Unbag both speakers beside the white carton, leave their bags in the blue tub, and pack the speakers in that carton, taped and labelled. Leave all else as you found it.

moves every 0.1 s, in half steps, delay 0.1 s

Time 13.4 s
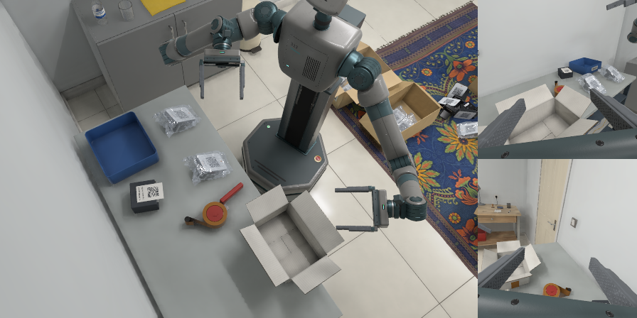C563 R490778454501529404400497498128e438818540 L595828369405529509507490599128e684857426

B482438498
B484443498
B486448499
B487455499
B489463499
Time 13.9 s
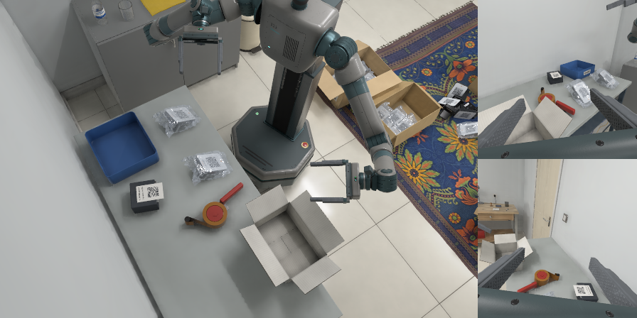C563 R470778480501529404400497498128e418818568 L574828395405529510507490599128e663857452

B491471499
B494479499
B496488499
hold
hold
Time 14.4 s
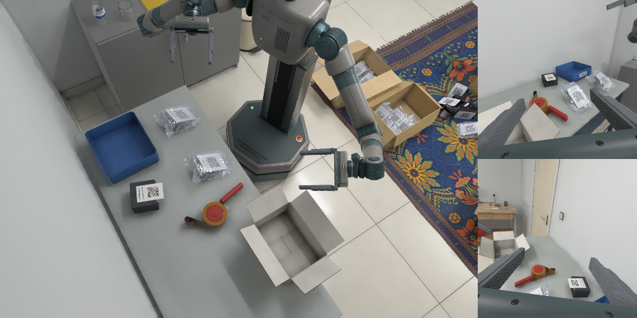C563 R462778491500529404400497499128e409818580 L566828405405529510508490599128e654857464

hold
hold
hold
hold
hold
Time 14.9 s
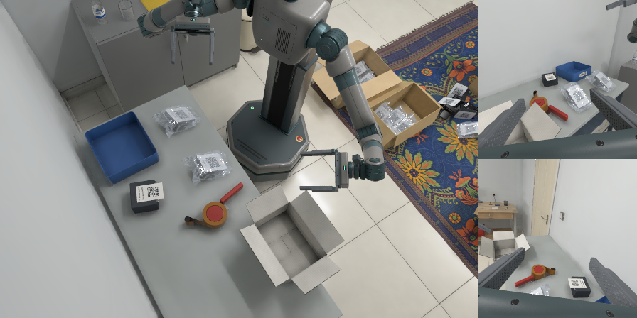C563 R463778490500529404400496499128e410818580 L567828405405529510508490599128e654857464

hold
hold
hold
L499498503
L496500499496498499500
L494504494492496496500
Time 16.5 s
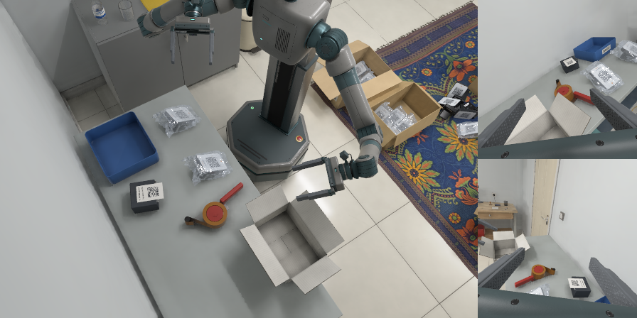C563 R463778490500529404400496499128e410818580 L562835392409540488498524597128e655856463

L484506438434488477500
L484498438428490473500
L484488440423490470500e498494494
L483478442416492469500e501492496
L483468447411494466500e501494497
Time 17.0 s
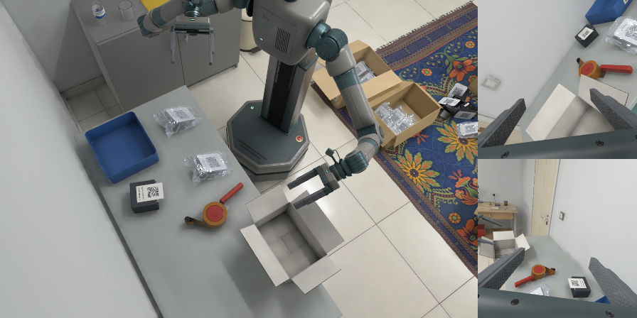C563 R463778490500529404400496499128e409818580 L558836380418543463499564577128e655855462

L481456454406498464500e501494496
L478444463403500461500e500494494
L472430476398502460500e500494494
L465418491396502459500e498494494
L460408506393504458500e498494494
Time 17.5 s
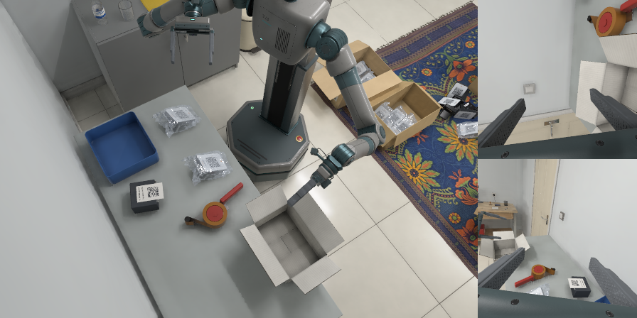C563 R463778490500529404400496499128e409818580 L554828370427529438519595523128e656854461

L452400526389506459500e499494496
L444396546388508462500e499494496
L435394568387510464500e501496496
L429398592388512468500e501496496
L423404617390514472500e501494496
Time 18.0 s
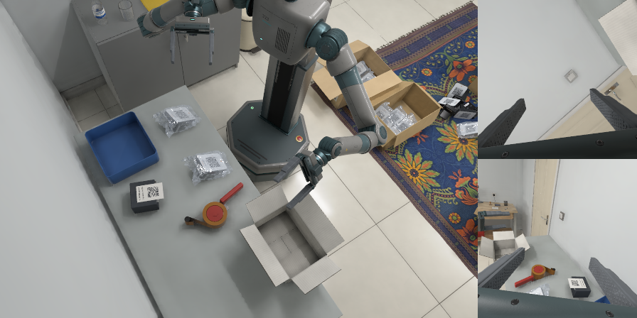C563 R463778490500529404400496499128e410818580 L544809374429497430543577453128e656852460

L421416639390518474500e501494496
L420432659393522475500e501492496
L422450673396526476500e502492495
L427470684396528476500e502490495
L435490685397528474500
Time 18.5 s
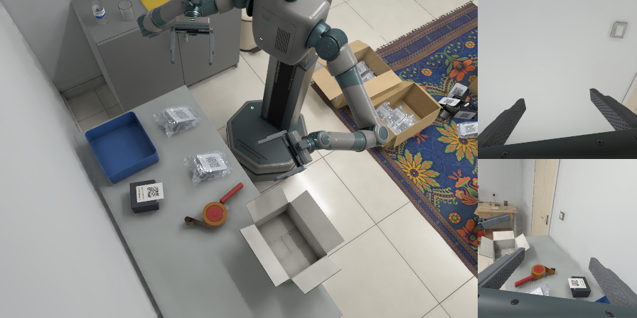C563 R463778490500529404400496499128e410818580 L529793401418466453544515412128e657851460

L443508682395526474500
L454526672394522472500
L464538658392518473500e503482490
L472550640392514473500e507478489
L480560620390510474500e504478488
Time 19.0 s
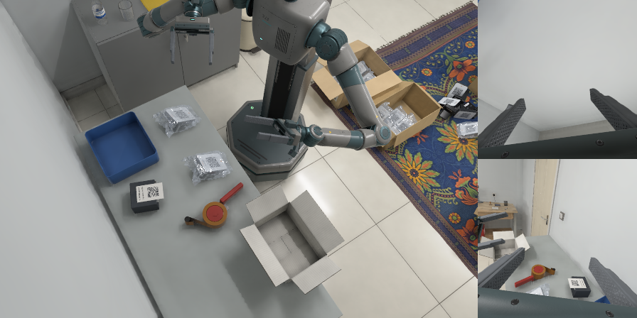C563 R463778490500529404400496499128e410818580 L518795435407463494527445421128e658848459

L485566599389506475500e504476488
L491572580389504476500e504476488
L495576562392504478500e504476488
L499580545394504479500e504476488
L502580529396502478500e507474489
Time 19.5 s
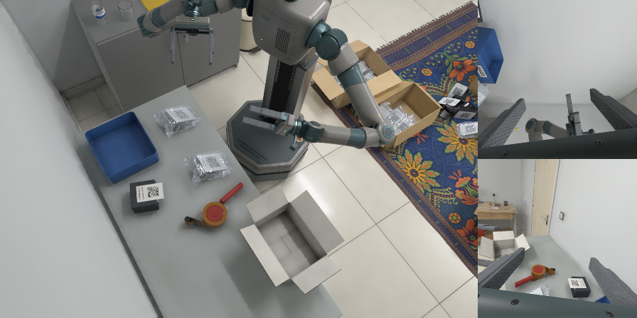C563 R463778490500529404400496499128e410818580 L515808455403485519511402481128e660843457

L505580515401502479500e505476490
L508580504405502479500e503476490
L510576492409502478500e503478490
L513570483413502478500e501480491
L516566475418502479500e504480492
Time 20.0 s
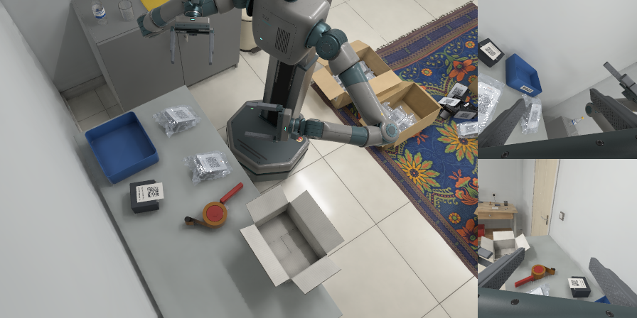C563 R463778490500529404400496499128e410818580 L515824458403514521498412547128e662838455

L518560468424502479500e502482493
L521554463429502479500e504482494
L519546459435502479500e502484493
L521540458439500479500e500486494
L521532458444500482500
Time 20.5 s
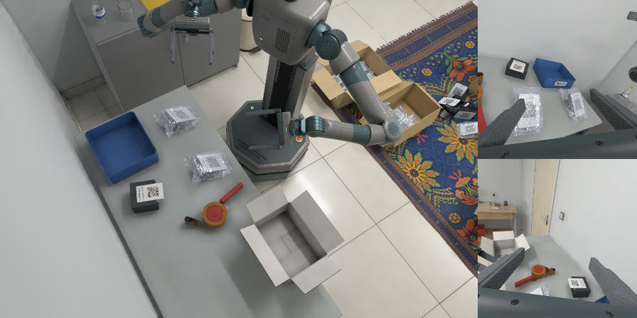C563 R463778490500529404400496499128e410818580 L519836451407535509489449585128e663834454

L519526459449500482500
L518520462454500485500
L517516466461500486500
L514512469466500489500
L514510474472500489500
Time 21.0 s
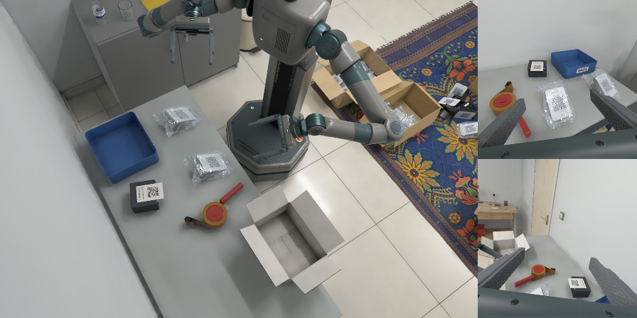C563 R463778490500529404400496499128e409818580 L522842443411546495485483597128e664831453

L511506479478500491500
L509504484483500494500
L507502491488500496500
hold
hold
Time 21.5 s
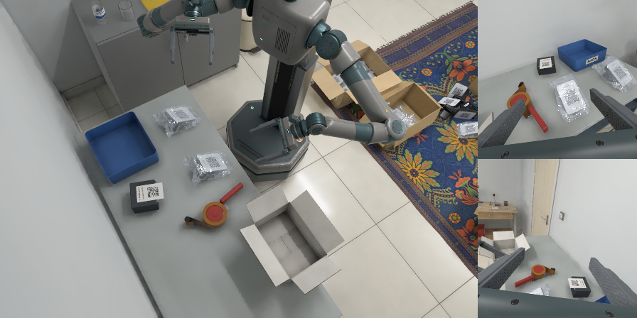C563 R463778490500529404400496499128e409818580 L524844438414550488485499599128e665830453

L501498502
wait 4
L499496504
L500496506
hold
hold
hold
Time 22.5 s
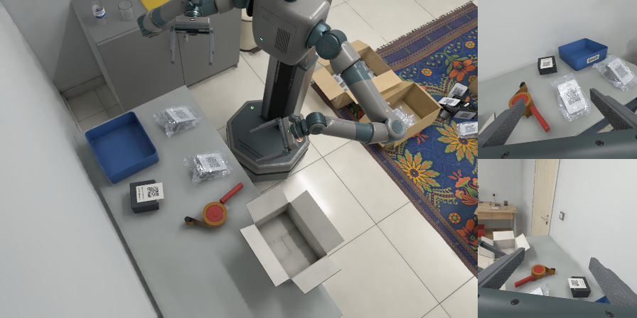C563 R463778490500529404400496499128e409818580 L525844438414550487485500599128e665830453

R494502489502504499500 L499504503501498496500
R489512474505508496500 L497512503502496489500
R492538460512516491500 L491526503505494479500
R498568454519522487500 L487540505507492468500
R508598450524530485500 L481556507511488455500
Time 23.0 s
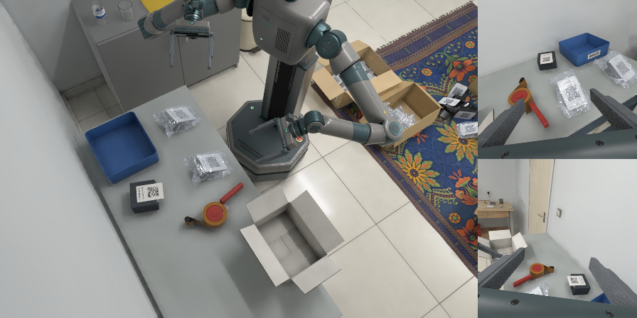C563 R462781486496533406400499504128e410818577 L524846438418556486483499599128e662831452

R513618448530536483500e535512421 L480564509513486448500
R516628443531540480500e528486430 L481568511514484444500
R512628440533542479500e519460440 L483568512513484442500
R509628437533542479500e512444447 L485562512512486445500
R508626435533542479500e519436440 L487552511511486449500
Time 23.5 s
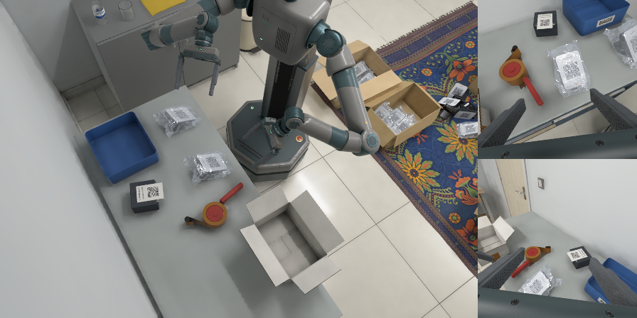C563 R464804474480552417405509529128e416818563 L520860440444581486473498596128e639837442

R506628436533542479500e522434439 L489538510509490461500
R508626435533542479500e527432435 L495526508505492473500
R508624435533542479500e541450426 L498514505503496484500
R510624435535542479500e553482419
R512624434534542477500e563492415
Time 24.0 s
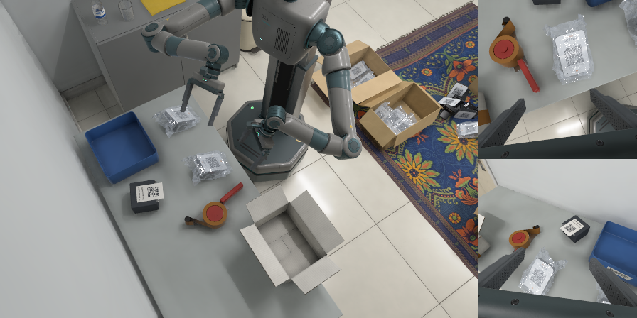C563 R465830460467572439419511557128e421806550 L518866441464592487467500594128e620838438

R512624434532540478500e568508418
R513624436532540478500e575524420
R514620438532540478500e582536421 L499498504
R515612441530538478500
R515598448525534482500
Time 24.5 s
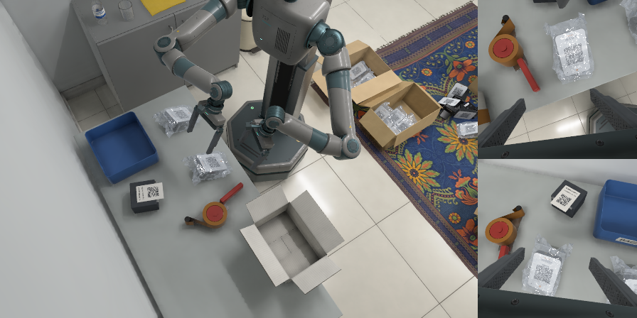C563 R467855446466588468440506580128e435807534 L518867441465593487467500594128e619838438

R512576462519526487500
R510554475514518491500
R506528487506510494500
hold
hold
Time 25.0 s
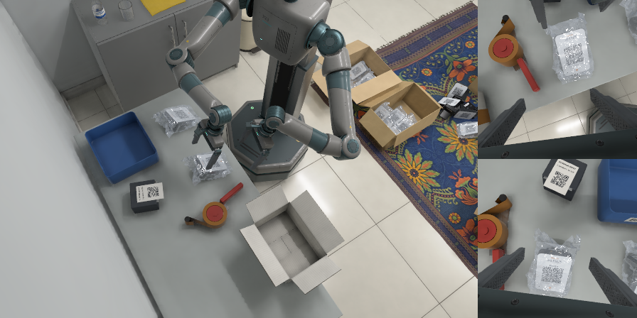C563 R469868439469594484453499588128e447812524 L518867441465593488467500594128e619838438

hold
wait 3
R499498504
R498496505
hold
hold
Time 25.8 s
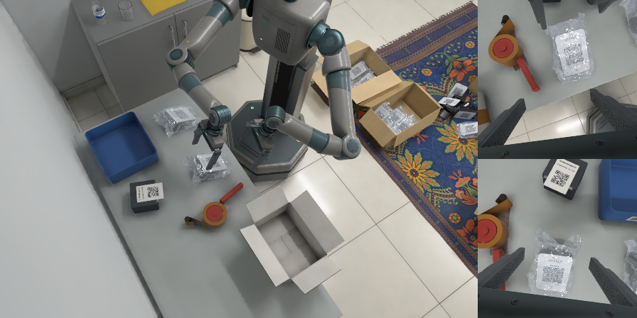C563 R469868439470594484454500589128e447813524 L518867441465593488467500594128e619838438

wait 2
R499506503
R499516503501500497500
R496536499503500497500
R493554498502500495500
R490576495504500492500
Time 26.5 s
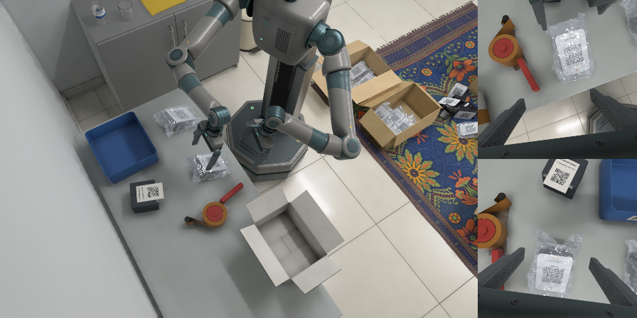C563 R469870439470594485454500589128e448814524 L518867441465593488467500594128e619838438

R487590494503500490500
R487594492503500490500
R485590493504500492500
R482580492
R479570490
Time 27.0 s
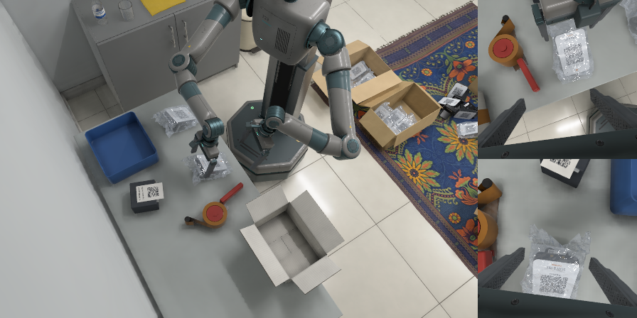C563 R467887437476596488454500589128e450822525 L518867441465593487467500594128e619838438

R475554490
R472540489
R471528489
R473518491
R478508493
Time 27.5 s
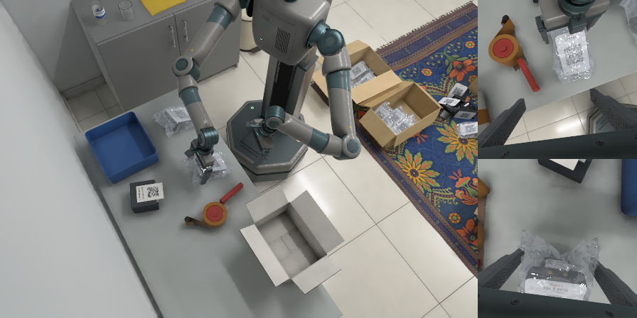C563 R462898435477597488454499589128e453827524 L518867441465593487467500594128e619838438

R485502495
hold
hold
hold
R499498503
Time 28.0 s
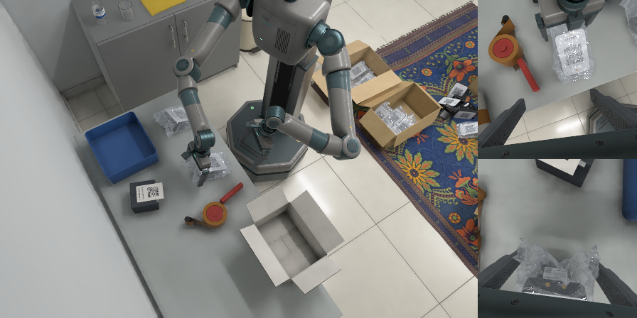C563 R459900433477596488454500589128e453827524 L518867441465593488467500594128e619838438

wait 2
R499498503499500498460
R501498504499500498460
R501498504500500500460
R501498504500500500490
R499498503500500500490
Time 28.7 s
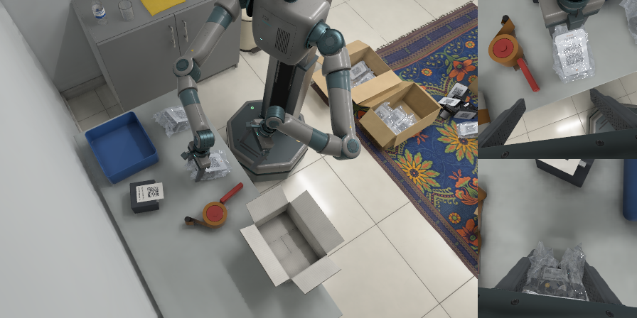C563 R459900433477597488454500589077e453827524 L518867441465593488467500594128e619838438

R499496503500500500490
R499496503500500500490
R501496504500500500490
R501498504500500500490
R501498504500500500490
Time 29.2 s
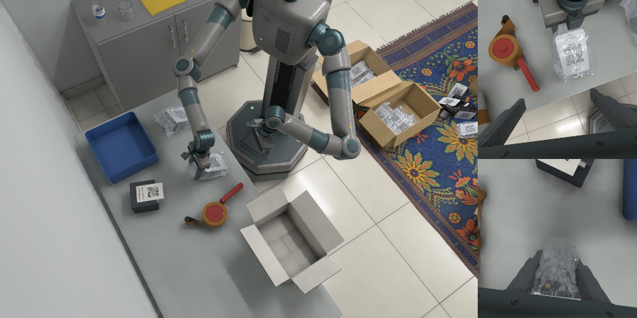C563 R459900433477597488454500589050e453827524 L518867441465593488467500594128e619838438

R499498503500500500490
R499498503500500500490
R499498503500500500490
R501498504500500500490
R501498504498500501490
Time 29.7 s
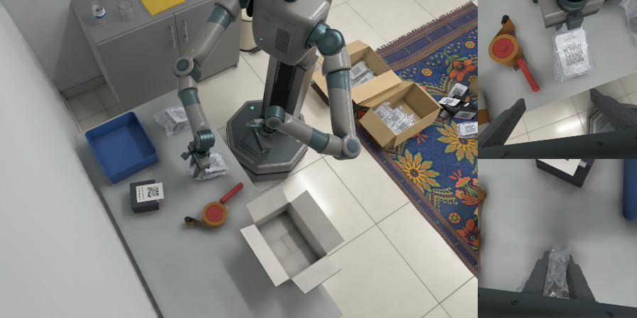C563 R459900433477597489454499589027e453827524 L518867441465593488467500594128e619838438

R501498504498500501490
R499498504500500500490
R499496503500500500491
R499496503500500500495
hold
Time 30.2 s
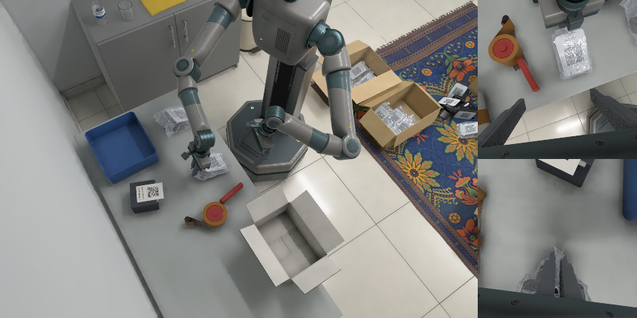C563 R459900433477597488454500589003e453827524 L518867441465593488467500594128e619838438

hold
hold
hold
hold
hold
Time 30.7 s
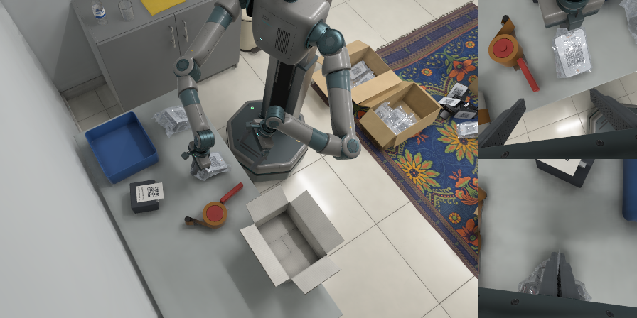C563 R459900433477597488454500589002e453827524 L518867441465593488467500594128e619838438

hold
hold
hold
hold
hold
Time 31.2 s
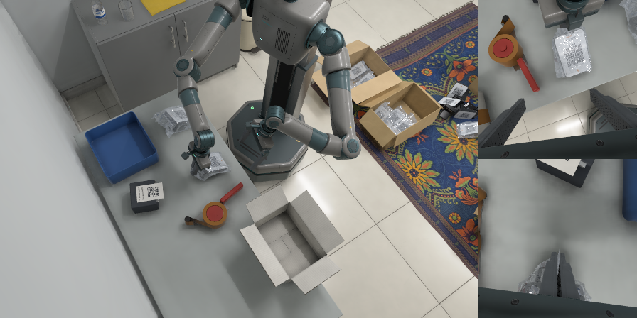C563 R459900433477597488454500589002e453827524 L518867441465593488467500594128e619838438

hold
hold
hold
hold
hold
hold
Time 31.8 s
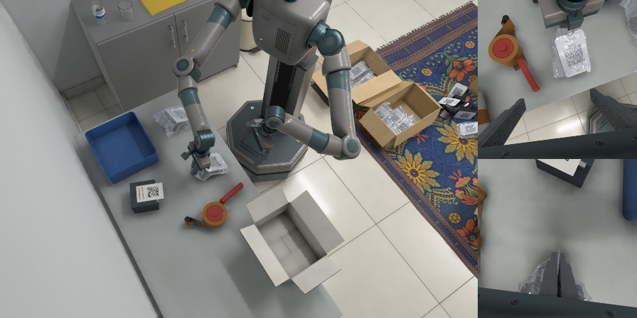C563 R459900433477597488454500589002e453827524 L518867441465593488467500594128e619838438

hold
hold
hold
hold
hold
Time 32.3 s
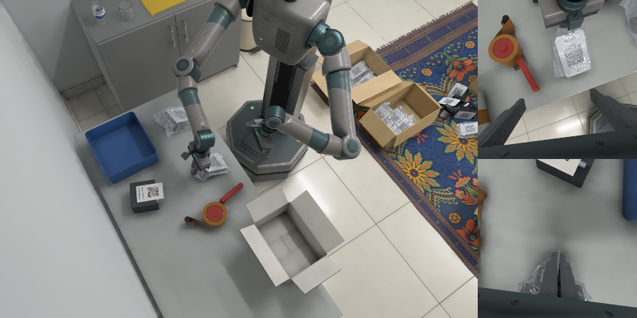C563 R459900433477597488454500589002e453827524 L518867441465593488467500594128e619838438

hold
hold
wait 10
R501494504
R502488506
R505476509499500503500
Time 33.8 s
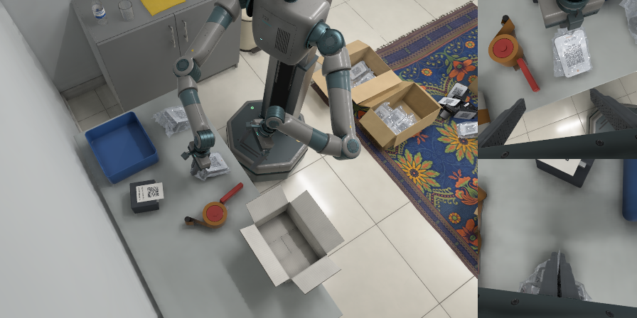C563 R459900433477597488454500589002e453827524 L518867441465593488467500594128e619838438

R510464509497500503500
R513452512498500505500
R516444514498500505500
R517440513498500505500
R517438513
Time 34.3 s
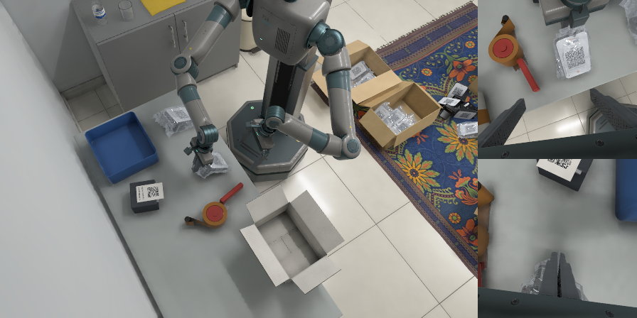C563 R461892435474596487454500589002e451824524 L518867441465593488467500594128e619838438

R517438511499500503500
R514438510
R510438509
R505440507
R499444504500500500500
